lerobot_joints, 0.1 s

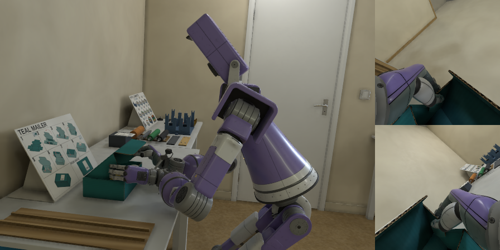R joints 31 20 -41 110 -79 -66 161, 530 -130 908, 97 24 -3, 24 -93 27, 3, tips 16 36 125, 21 55 127, 4 53 125, -12 53 121. L joints 54 30 -71 108 -65 -90 168, 534 106 908, 97 -25 -3, -25 -93 -27, 0, tips 16 -36 124, 21 -53 126, 4 -50 125, -12 -50 121. Torso joints 395. Base. Camera 128 1242 1314, 11 -98 -19, -99 -12 6
{"right_j1.pos": 31.4, "right_j2.pos": 20.4, "right_j3.pos": -41.4, "right_j4.pos": 110.2, "right_j5.pos": -78.5, "right_j6.pos": -66.0, "right_j7.pos": 161.3, "right_grip.pos": 3, "right_thumb_x.pos": 16.2, "right_thumb_y.pos": 35.5, "right_thumb_z.pos": 124.8, "right_index_x.pos": 21.1, "right_index_y.pos": 54.8, "right_index_z.pos": 126.8, "right_middle_x.pos": 4.5, "right_middle_y.pos": 52.9, "right_middle_z.pos": 124.7, "right_ring_x.pos": -11.9, "right_ring_y.pos": 52.9, "right_ring_z.pos": 120.9, "left_j1.pos": 54.0, "left_j2.pos": 29.9, "left_j3.pos": -70.7, "left_j4.pos": 107.8, "left_j5.pos": -65.0, "left_j6.pos": -90.1, "left_j7.pos": 168.1, "left_grip.pos": 0, "left_thumb_x.pos": 16.1, "left_thumb_y.pos": -36.4, "left_thumb_z.pos": 124.5, "left_index_x.pos": 21.2, "left_index_y.pos": -53.2, "left_index_z.pos": 126.3, "left_middle_x.pos": 4.4, "left_middle_y.pos": -50.4, "left_middle_z.pos": 124.5, "left_ring_x.pos": -12.3, "left_ring_y.pos": -50.0, "left_ring_z.pos": 120.9, "t1.pos": 395.3, "forward.pos": 0.0, "left.pos": 0.0, "turn_left.pos": 0.0}

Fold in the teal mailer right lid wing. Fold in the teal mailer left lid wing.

{"right_j1.pos": 31.6, "right_j2.pos": 20.4, "right_j3.pos": -41.4, "right_j4.pos": 109.9, "right_j5.pos": -78.2, "right_j6.pos": -65.7, "right_j7.pos": 160.9, "right_grip.pos": 6, "right_thumb_x.pos": 16.1, "right_thumb_y.pos": 34.1, "right_thumb_z.pos": 124.8, "right_index_x.pos": 21.1, "right_index_y.pos": 59.3, "right_index_z.pos": 127.3, "right_middle_x.pos": 4.5, "right_middle_y.pos": 55.3, "right_middle_z.pos": 124.7, "right_ring_x.pos": -11.9, "right_ring_y.pos": 55.3, "right_ring_z.pos": 120.9, "left_j1.pos": 54.1, "left_j2.pos": 29.8, "left_j3.pos": -71.0, "left_j4.pos": 107.7, "left_j5.pos": -64.7, "left_j6.pos": -89.7, "left_j7.pos": 167.6, "left_grip.pos": 0, "left_thumb_x.pos": 13.9, "left_thumb_y.pos": -43.5, "left_thumb_z.pos": 122.6, "left_index_x.pos": 20.6, "left_index_y.pos": -45.1, "left_index_z.pos": 123.2, "left_middle_x.pos": 4.5, "left_middle_y.pos": -50.8, "left_middle_z.pos": 124.0, "left_ring_x.pos": -12.2, "left_ring_y.pos": -49.7, "left_ring_z.pos": 120.4, "t1.pos": 395.2, "forward.pos": 0.0, "left.pos": 0.0, "turn_left.pos": 0.0}
